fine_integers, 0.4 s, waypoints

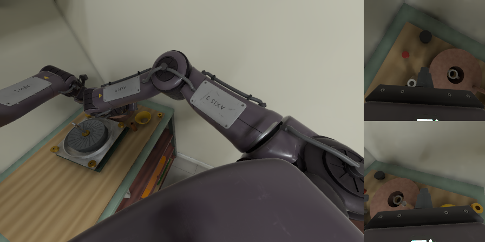R 662 17 942, 67 -32 -67, -42 -91 0, 0. L 744 179 924, 34 -15 -93, -42 -91 0, 0. Base. Head -25 54. Camera 123 -29 1438, 52 -25 -82, -43 -90 0
66236,1689,94219,26521,-5862,11817,0,74412,17878,92356,29379,-6471,5716,0,0,0,0,-4413,9509

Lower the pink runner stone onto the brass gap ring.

66268,1887,90678,26525,-5869,11802,0,74298,17585,90357,29324,-6510,5703,2,-12,4,4,-4408,9510
